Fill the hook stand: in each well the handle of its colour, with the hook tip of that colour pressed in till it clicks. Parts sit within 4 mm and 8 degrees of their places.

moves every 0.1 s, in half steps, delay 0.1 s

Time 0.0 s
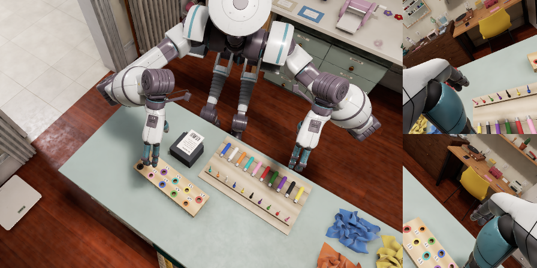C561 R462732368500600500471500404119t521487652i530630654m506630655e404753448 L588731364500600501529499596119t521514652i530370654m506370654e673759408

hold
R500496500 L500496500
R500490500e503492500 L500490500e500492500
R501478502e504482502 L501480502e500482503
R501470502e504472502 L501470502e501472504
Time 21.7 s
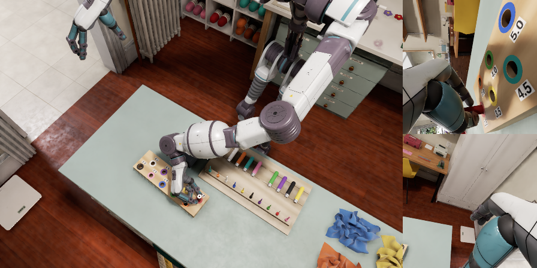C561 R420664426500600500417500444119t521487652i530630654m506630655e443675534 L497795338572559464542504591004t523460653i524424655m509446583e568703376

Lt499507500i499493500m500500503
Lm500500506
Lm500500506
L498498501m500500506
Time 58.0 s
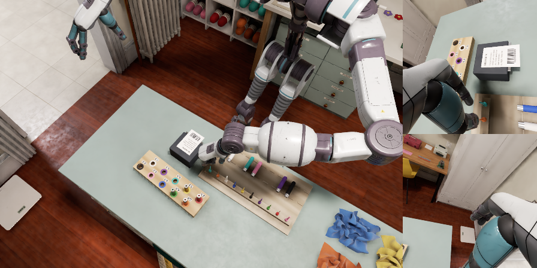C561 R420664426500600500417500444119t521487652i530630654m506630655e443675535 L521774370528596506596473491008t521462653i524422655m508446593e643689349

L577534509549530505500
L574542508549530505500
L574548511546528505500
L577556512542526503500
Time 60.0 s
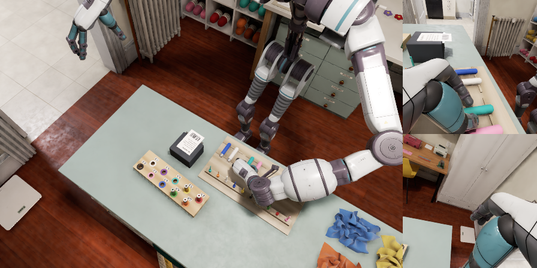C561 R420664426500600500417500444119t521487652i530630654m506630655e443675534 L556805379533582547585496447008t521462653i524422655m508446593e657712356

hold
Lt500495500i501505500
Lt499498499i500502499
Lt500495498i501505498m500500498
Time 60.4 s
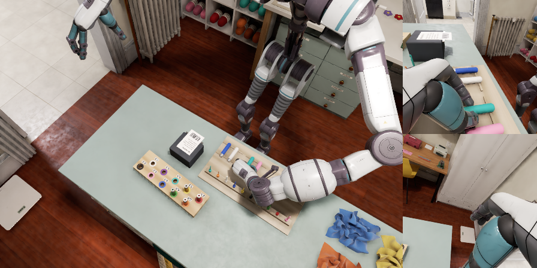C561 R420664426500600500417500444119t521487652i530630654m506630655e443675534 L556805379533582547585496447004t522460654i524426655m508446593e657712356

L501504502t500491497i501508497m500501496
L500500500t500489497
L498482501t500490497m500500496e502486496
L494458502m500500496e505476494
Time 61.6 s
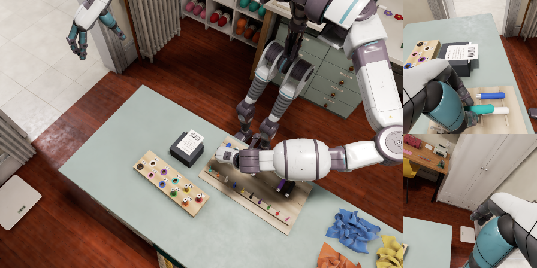C561 R420664426500600500417500444119t521487652i530630654m506630655e443675534 L530784379529594517595474482002t521458653i524426655m509445582e648695350

L432480497449466496500t502492498i501507498m500499497
L432484494448466495500i501508498
L431488492450466493500m500500498
L430492491450466493500t501491498i501509498
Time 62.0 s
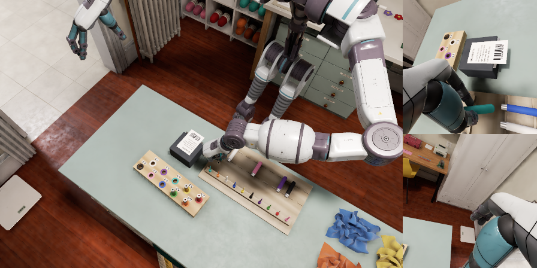C561 R420664426500600500417500444119t521487652i530630654m506630655e443675534 L518781377532595494594469511002t522458653i524426655m509444580e632690349

L429494489448466495500e375494515
L429496486448468495500e366496522
L428498485447468493500e360502534
L429504484447466493500e356512545
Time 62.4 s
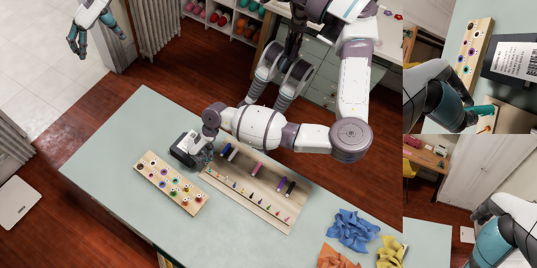C561 R420664426500600500417500444119t521487652i530630654m506630655e443675534 L502780373541585468585476547002t522458653i524426655m509444579e606690353

L428504482447466493500e355514558
L430508481448468492500e358518568
L425512477450468491500e361524579
L419516474454470493500e367530589
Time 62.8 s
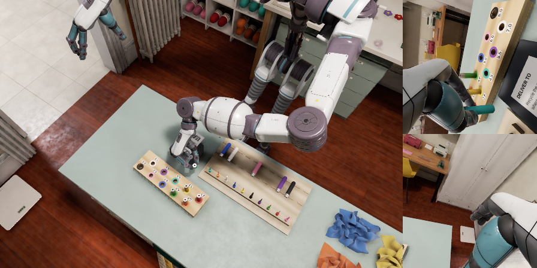C561 R420664426500600500417500444119t521487652i530630654m506630655e443674534 L490780368553571454572491569002t522457653i524426655m509444579e577693367

L413520469461478495500e382532593
L414520463472484496500e403530590
L435522472483492498500
L464524482
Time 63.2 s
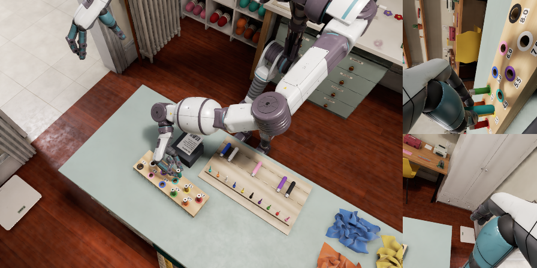C561 R420664426500600500417500444119t521487652i530630654m506630655e443674534 L473783362562560449561504579002t522457653i524426655m509444579e557699384

L485516491
hold
Lt502493498i501507498
Lt501496499i500504499
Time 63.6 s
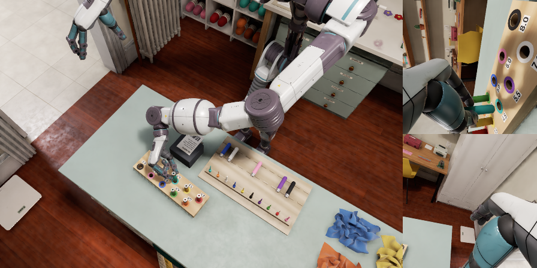C561 R420664425500600500417500444119t521487652i530630654m506630655e443674535 L471785360561560448562505578002t522457653i524426655m509444579e555701386

Lt501497499i500503499m500500502
Lm500501503
L499500498m500501504
hold
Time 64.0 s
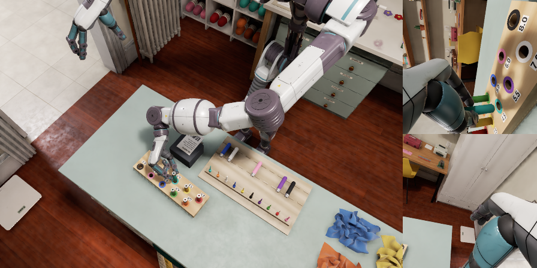C561 R420664426500600500417500444119t521487652i530630654m506630655e443674535 L471785360561559448562505578002t522458653i524426655m509445582e555701386

hold
L500506500
L499510498500500503500
L499514498
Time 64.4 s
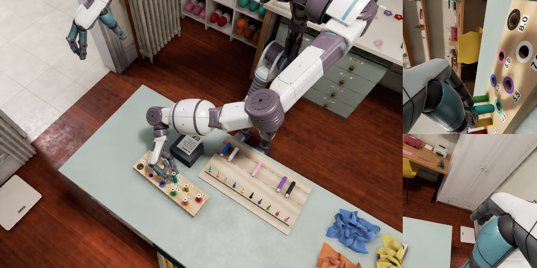C561 R420664426500600500417500444119t521487652i530630654m506630655e443674535 L471786360561560448562505578002t522458653i524426655m509445583e555702387

L499512498
L500514500
L500514500
hold
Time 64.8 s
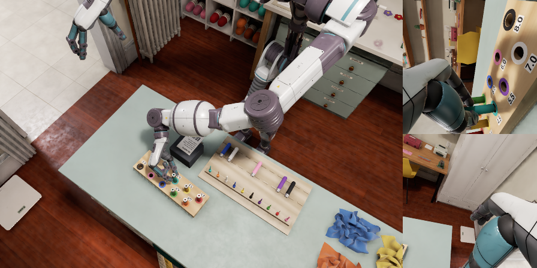C561 R420664426500600500417500444119t521487652i530630654m506630655e443674535 L471789360560560448562506578002t522458653i524426655m509445583e555704387

L500504500
hold
hold
L500508500
L500516500
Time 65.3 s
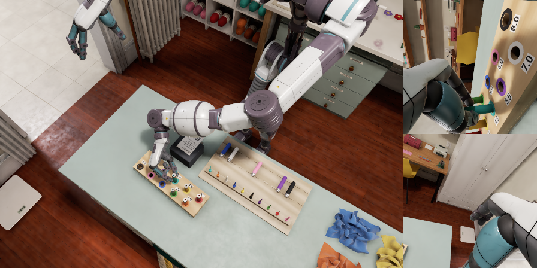C561 R420664426500600500417500444119t521487652i530630654m506630655e443674535 L471789360560560448562506578002t522458653i524426655m509445583e555704388

L501522502
L500520500
L500516500
L500512500t500497499
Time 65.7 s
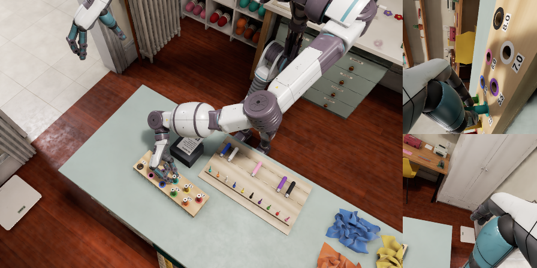C561 R420664426500600500417500444119t521487652i530630654m506630655e443674535 L471794360560560448562506578002t522458653i524426655m509445583e555707389

L498506501t500499500i500501500
Lt500501500i500499500
hold
L500500500i500499500
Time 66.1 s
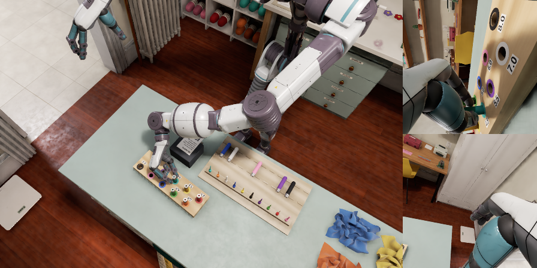C561 R420664426500600500417500444119t521487652i530630654m506630655e443674535 L471795360560560447562506578004t522459653i524425655m509445583e555708390

Lt501501500i500499500
Lt500503500i499497500
Lt500506500i499493500m500500503
Lt499507500i499493500m500502504
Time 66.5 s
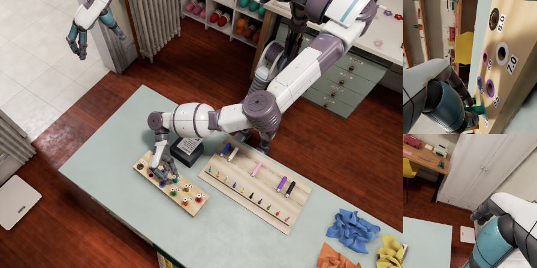C561 R420664426500600500417500444119t521487652i530630654m506630655e443674535 L471794360560560447562506578008t522462653i523422655m509445584e555708390

Lm500502505
Lm500501504
L498500501
L493492508m500500503
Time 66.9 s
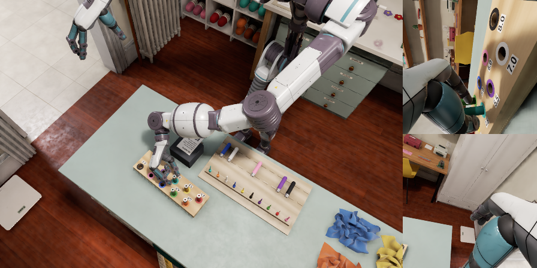C561 R420664426500600500417500444119t521487652i530630654m506630655e443674535 L471794360560560447562506578015t521467653i523417655m509447589e555708390

L485482517m500499502e486486505
L481466527504502502500m500499502e489474499
L484456535510506503500m500499502
L504448538517512502500
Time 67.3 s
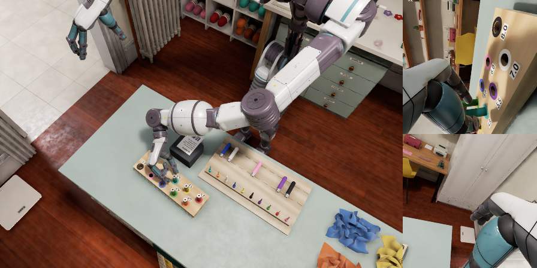C561 R420664426500600500417500444119t521487652i530630654m506630655e443675534 L468790364559562448563505577015t521467653i523417655m509447592e553703389

L532452538527518502500t500498500i500503500m500499501
L554460534538526504500i500502500
L564466527545530506500t500495499i501505499m500500499e610460403
L567476522549532505500t500499500i500503500m499500500e619468411
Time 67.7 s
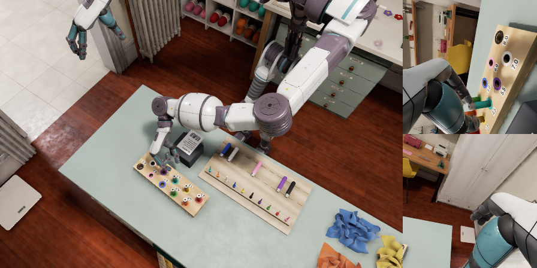C561 R420664426500600500417500444119t521487652i530630654m506630655e443675535 L476781373548575455577489563012t521465653i523419655m509446593e570695372

L564482521549532505500i500501500e623480421
L564488521550532507500t500497499i500504499m500500499e626494431
L564492521552532505500t500499500i500501500m500500501e625500442
L563494517552532505500t500499500i500502500e623502453
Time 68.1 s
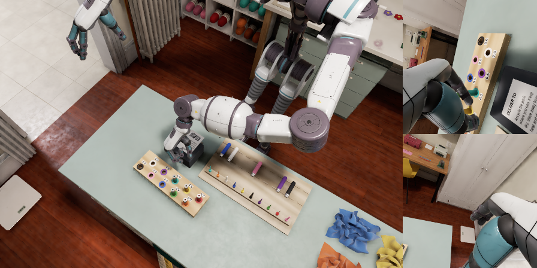C561 R420665426500600500417500444119t521487652i530630654m506630655e443675535 L487779378537588470588476540008t521463653i524423654m508446592e595692358

L563500517552532505500t500497499i500504499m500500499
L565508518552532505500t500499500i500499500m500499500
L563510517552532505500
L561514517552534505500m500500501
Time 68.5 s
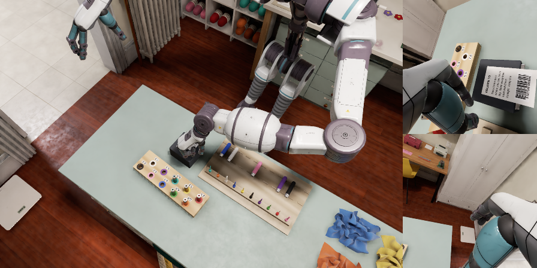C561 R420664426500600500417500444119t521487652i530630654m506630655e443675534 L501780384529596498595471504007t521462653i524423655m508445593e617695352

L558518516550534507500
L555522516550532507500
L556526517552532505500
L557532519551532504500
